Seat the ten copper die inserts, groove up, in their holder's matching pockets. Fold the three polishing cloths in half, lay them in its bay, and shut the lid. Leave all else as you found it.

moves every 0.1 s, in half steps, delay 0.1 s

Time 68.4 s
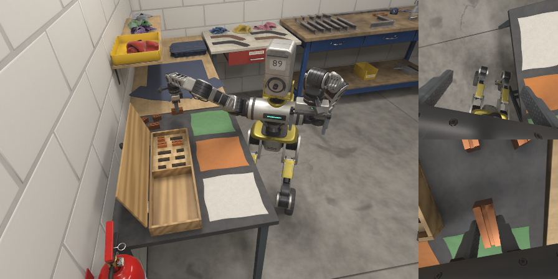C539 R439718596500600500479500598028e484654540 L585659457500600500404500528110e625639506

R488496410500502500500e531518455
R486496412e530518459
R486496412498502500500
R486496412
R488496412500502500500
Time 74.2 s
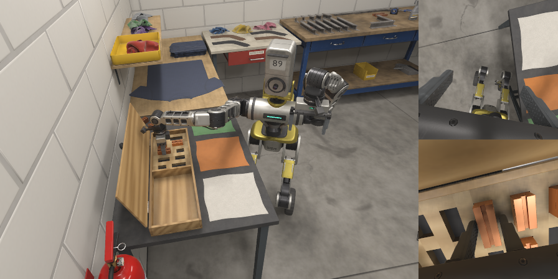C539 R427734523500600500484500599036e499677513 L585659457500600500404500528110e625639506

hold
R500496500 L500498500
R500486500e500486500 L500486500e497484504
R500468500e500468500 L500468500e498466502
R500454500e500456500 L500454500e498458500
R500450500e500454500 L500450500e489456504
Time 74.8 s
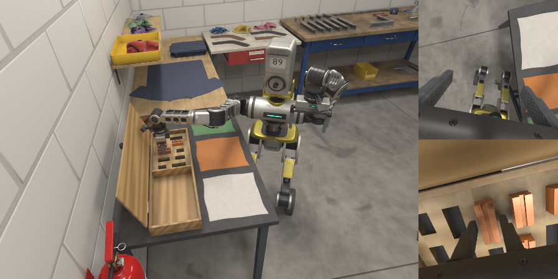C539 R427731523500600500484500599036e499674513 L585655457500600500404500528110e624636506

R500452500e500456500 L498452500e486456508
R500460500e500460500 L498458500e502458498
R500474500e500466498 L500474500e517462495
hold
hold
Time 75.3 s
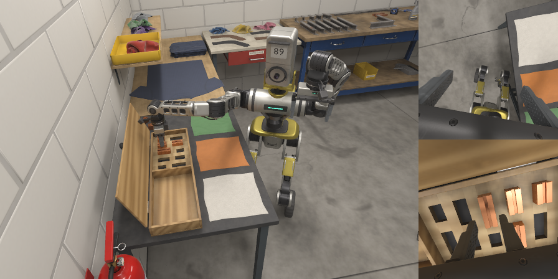C539 R427719523500600500484500599036e499663513 L585644457500600500404500528110e624624506

hold
hold
hold
R497500518500500500510
R493502539
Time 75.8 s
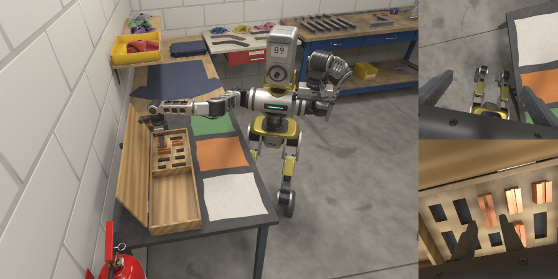C539 R427719523500600500484500599041e498662513 L585644457500600500404500528110e625624506

R486502563500498500500
R483502578
R484504586502498500500e465486524
R483504588
R484502586500498500500
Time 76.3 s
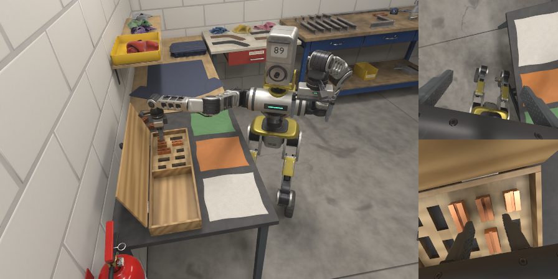C539 R424720542500600500483500598046e490660518 L585644457500600500404500528110e625624506

R482502586500498500500
R481504588500498500500
R481504588500498500500
R478506585502496500500
R469506580e452498550
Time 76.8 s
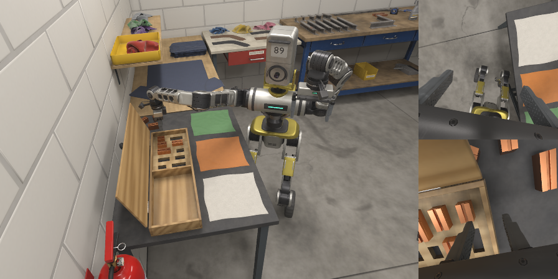C539 R419721564500600500481500598046e481659526 L585644457500600500404500528110e625624506

R456508571500498500500
R445512567500498500500
R441516564500496500500
R446520559
R462540542
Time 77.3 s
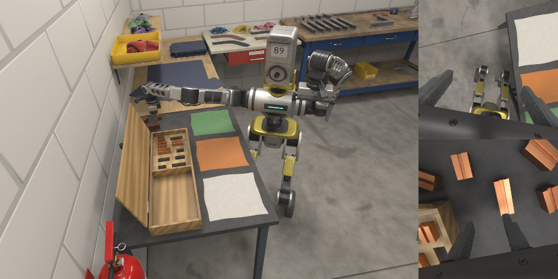C539 R407724583500600500478500598046e466661543 L585644457500600500404500528110e625624506

R480560521
R493558507e490520508
R498544502
R500524500
hold
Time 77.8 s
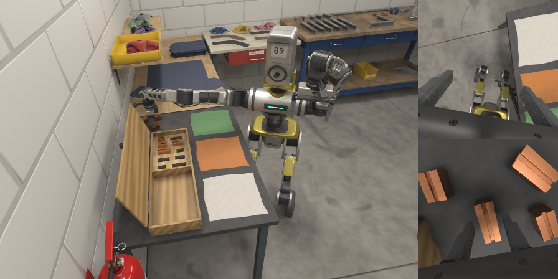C539 R402737590500600500478500597046e460668550 L585644457500600500404500528110e625624506

hold
R500500500
R500500500500500500460
R500500500500500500460
R500500498500500500473
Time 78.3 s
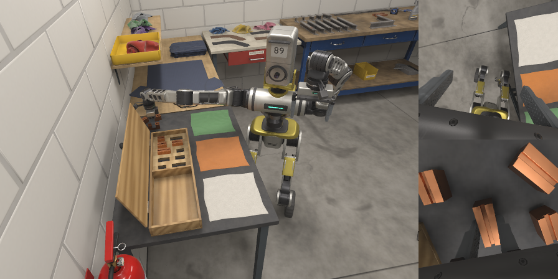C539 R402738590500600500478500597028e460668550 L585644457500600500404500528110e625624506

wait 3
R500482500
R500462498
R500436500
R502416498
R511420494
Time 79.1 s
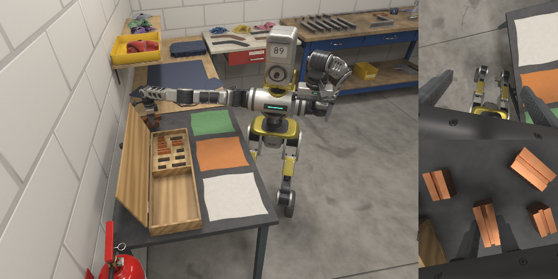C539 R402728589500600500478500597028e462664549 L585644457500600500404500528110e625624506

R525436486e524464478
R548464474500504500500e537468456
R566486462500506500500e546476437
R574498455e554484431
R572498452500504500500e557488435
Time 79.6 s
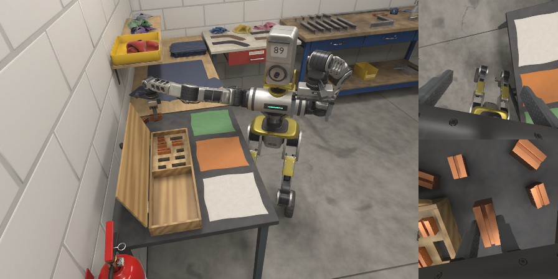C539 R411718584500600500480500598028e469658541 L585644457500600500404500528110e625624506

R565496445e558492440
R558496438500502498500e562496442
R555498433500502498500e563500445
R555498433e566502449
R555496433500502500500e570502454
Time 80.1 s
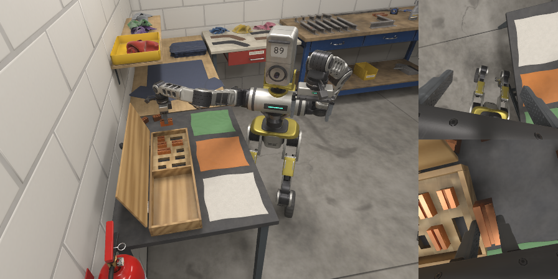C539 R430718566500600500483500598028e489656521 L585644457500600500404500528110e625624506

R553500437e569506458 L502500500
R540518450500502500500e551512467
R526538468e531518477
R513544484e510520488
R505536495e499518494
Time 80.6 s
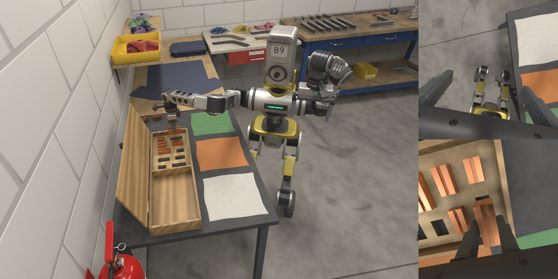C539 R440724553500600500484500599028e500660513 L585644457500600500404500528110e625624506

R500518500e496508497
Re498500500
hold
hold
hold
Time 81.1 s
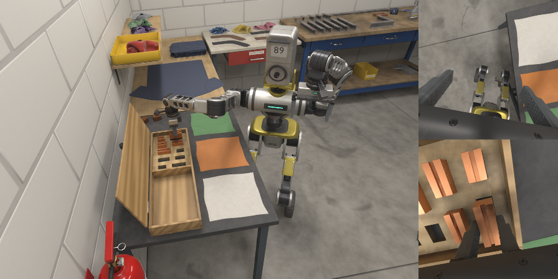C539 R440728553500600500484500599028e499662513 L585644457500600500404500529110e625623506

R502500500
R502504500
R500504500500502500500
R500504500
R500504500
R502504500
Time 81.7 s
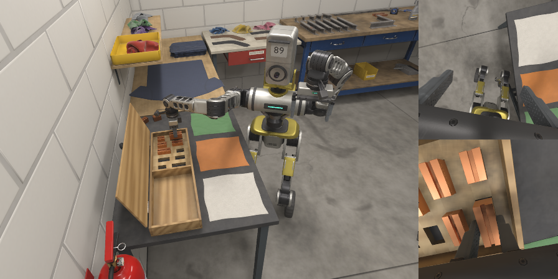C539 R440730553500600500485500599028e499662513 L585644457500600500404500528110e625623506

R502502500
R500502498
R500504498
R500506500
R502506502
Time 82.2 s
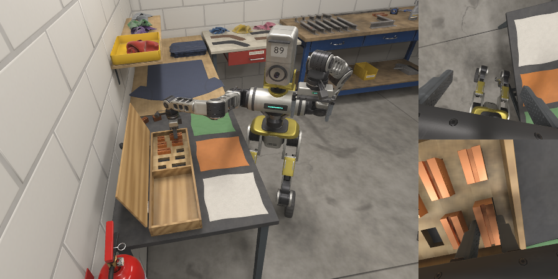C539 R440732553500600500485500599028e499664512 L585644457500600500404500528110e625623506

R502504502
R500504500
R500504500
hold
hold
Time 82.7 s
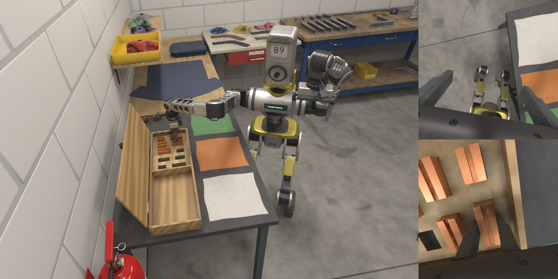C539 R440734553500600500485500599028e498664512 L585644457500600500404500528110e625623506

R500496500
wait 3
R500500500500500500510
R500500500500500500508
hold
hold
